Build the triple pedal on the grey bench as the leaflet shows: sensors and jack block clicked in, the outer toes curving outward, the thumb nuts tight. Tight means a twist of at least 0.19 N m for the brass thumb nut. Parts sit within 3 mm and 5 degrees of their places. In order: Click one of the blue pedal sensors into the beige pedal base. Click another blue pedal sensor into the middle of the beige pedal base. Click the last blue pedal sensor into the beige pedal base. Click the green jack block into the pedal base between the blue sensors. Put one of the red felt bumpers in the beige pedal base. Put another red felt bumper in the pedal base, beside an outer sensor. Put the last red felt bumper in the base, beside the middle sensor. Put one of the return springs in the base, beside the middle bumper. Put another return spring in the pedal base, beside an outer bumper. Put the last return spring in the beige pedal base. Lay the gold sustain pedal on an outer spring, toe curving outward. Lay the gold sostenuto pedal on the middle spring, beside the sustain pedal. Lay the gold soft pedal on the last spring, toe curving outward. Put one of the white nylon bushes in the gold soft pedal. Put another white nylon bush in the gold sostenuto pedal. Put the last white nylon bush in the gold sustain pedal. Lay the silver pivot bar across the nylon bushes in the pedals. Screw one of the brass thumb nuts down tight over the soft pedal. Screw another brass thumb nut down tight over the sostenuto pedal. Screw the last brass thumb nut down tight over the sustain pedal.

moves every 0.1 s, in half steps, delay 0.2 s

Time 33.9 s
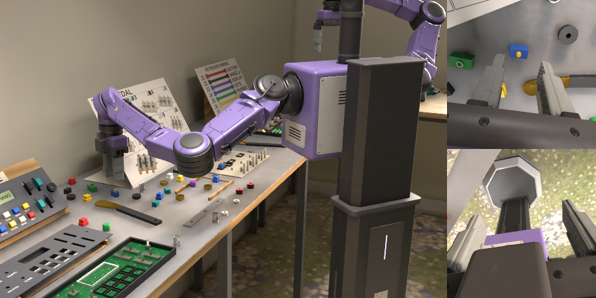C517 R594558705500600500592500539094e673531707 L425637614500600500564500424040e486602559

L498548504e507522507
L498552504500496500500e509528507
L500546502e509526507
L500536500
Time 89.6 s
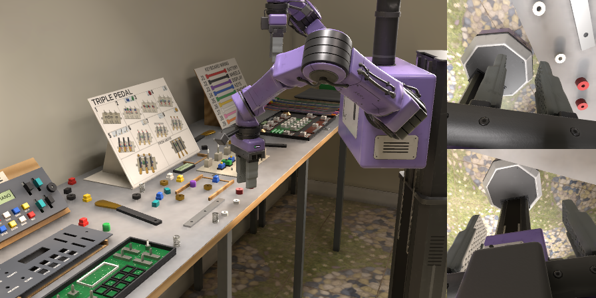C517 R545557650500600500502500600094e573531723 L522631584499600500452500588036e554538518

B496500494
B501500480
B501500463
R502500504 L502498504 B500500448
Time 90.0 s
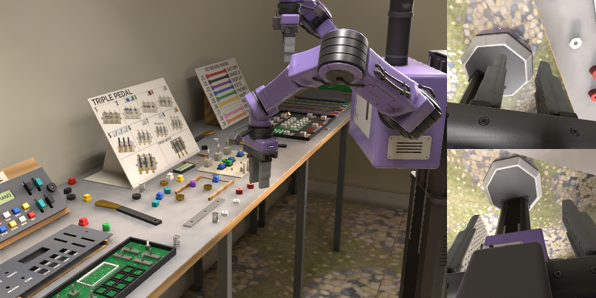C517 R551558651500600500505500600094e584531724 L526631586500600500454500589036e561538519

R507498505 B500500437
B500500430
R500500502 L498500502 B500500428
B500500431
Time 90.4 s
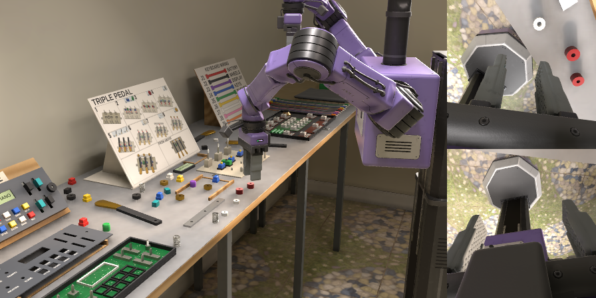C517 R558558663500600500519500598094e597531729 L523631602499600500468500595036e550538529

B500500437
B500500448
L502500498 B500500461
B500500478
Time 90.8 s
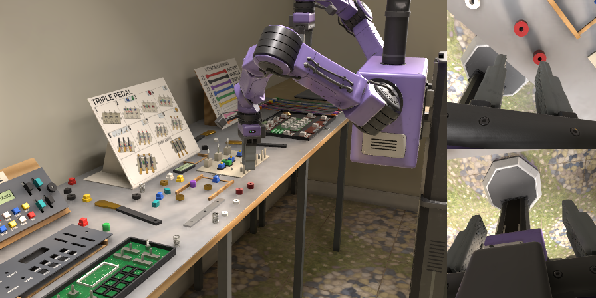C517 R569558678500600500539500592094e625531734 L523631626500600500488500599036e532538551

R497500496 L498502496
L498500496
hold
hold
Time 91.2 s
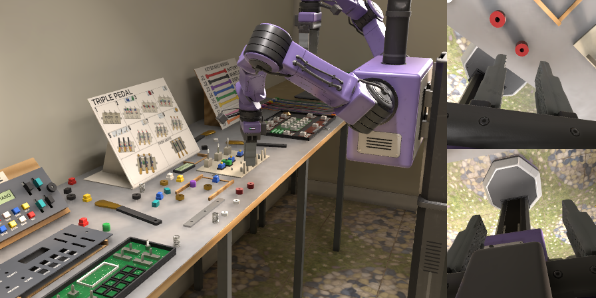C517 R572558681500600500543500590094e630531734 L523631630500600500492500600036e529538555

hold
hold
hold
hold
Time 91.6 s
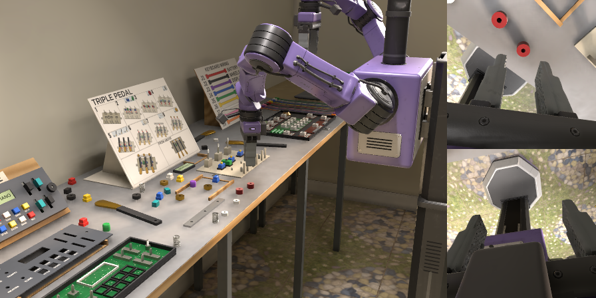C517 R572558680500600500543500590094e630531734 L523631630500600500492500600036e529538555

L504524502
L505548505500502500500
L507576507
L505584505
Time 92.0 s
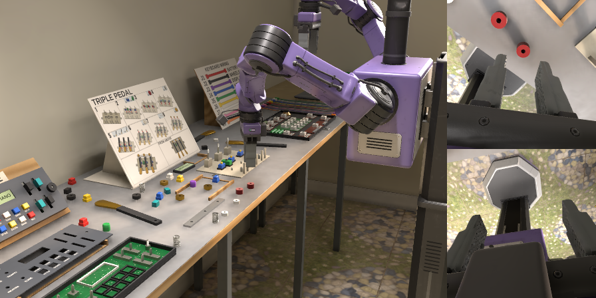C517 R572558680500600500543500590094e630531734 L524635630500600500492500600036e528539557

L504574502500502500500
L502552500e484530516
L500528500
hold
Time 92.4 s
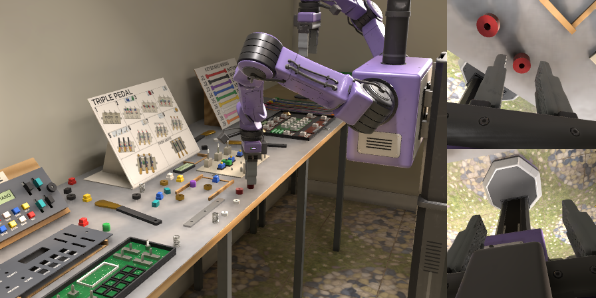C517 R571558680500600500543500590094e630531734 L524648630500600500494500600036e525544562

hold
hold
L500500500500500500480
hold
hold
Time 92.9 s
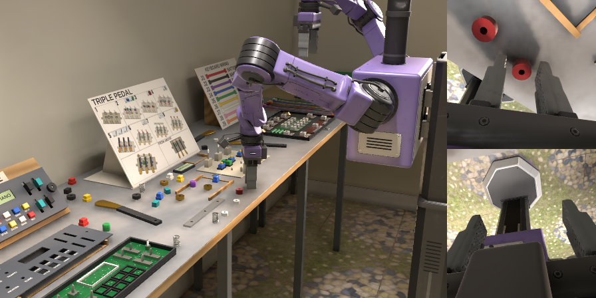C517 R571558680500600500543500590094e630531734 L524650630500600500494500600036e524546562

hold
hold
L500500500500500500495
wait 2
L500478500
L500456502
L499432508
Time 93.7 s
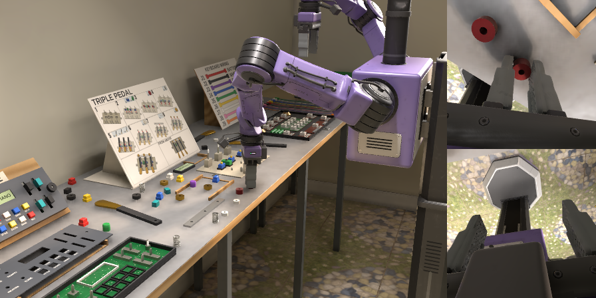C517 R571558680500600500543500590094e630531734 L524649630500600500494500600021e524545562

L497426512
L493430523
L488442533500504500500
L484458546500508500500
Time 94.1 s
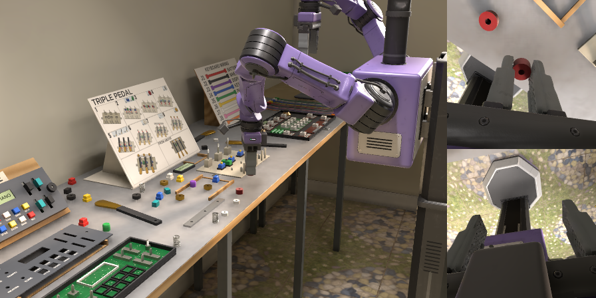C517 R572558680500600500543500590094e630531734 L524638632500600500494500600021e527541560

L479470560500512500500
L470484581500518500500e488520565
L464494594500524500500e484532579
L464502598500526500500
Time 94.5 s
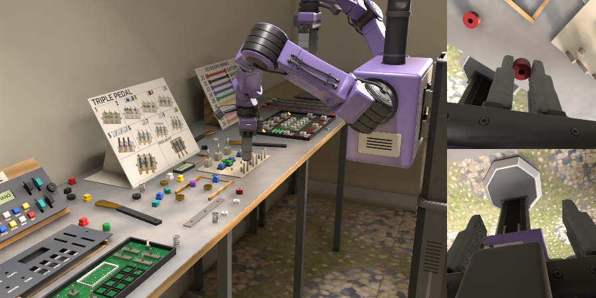C517 R572558680500600500543500590094e630531734 L520630643500600500501500600021e527539568

L467508591502524500500
L472518579502518500500
L476526566502514502500
L482538550502508502500
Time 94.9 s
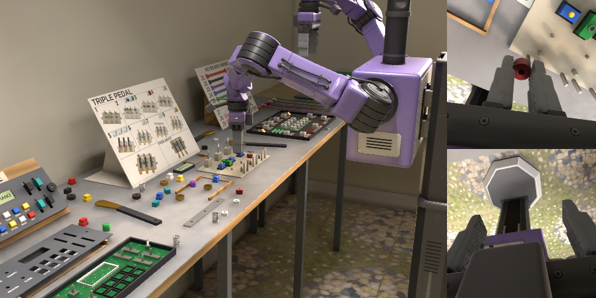C517 R571558680500600500543500590094e630531734 L515630658501600499515501599021e526544580

L485548539
L489552525
L494550513
L498534504
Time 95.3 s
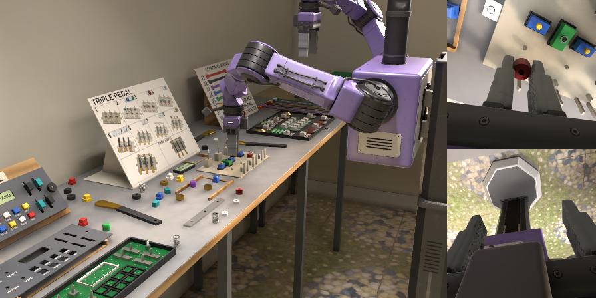C517 R571558680500600500543500590094e630531734 L512637667500600500519500598021e526551590

hold
hold
hold
hold
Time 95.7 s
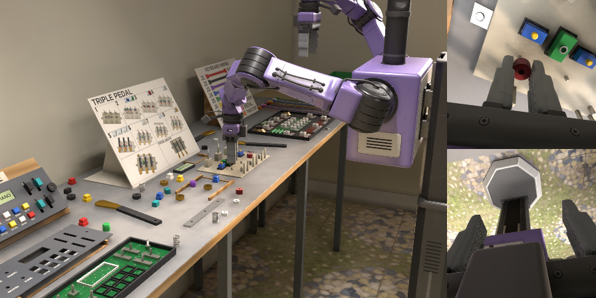C517 R571558680500600500543500590094e630531734 L511643669500600500519500598021e526555593

hold
L498502498
L497504496
L498508496
L498510498
L500512500
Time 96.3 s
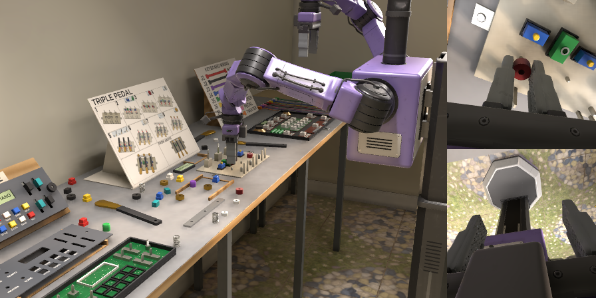C517 R571558680500600500543500590094e630531734 L511643668500600500519500598021e526555593

L500512500
L500512500
L500512500e496512498
L500512500
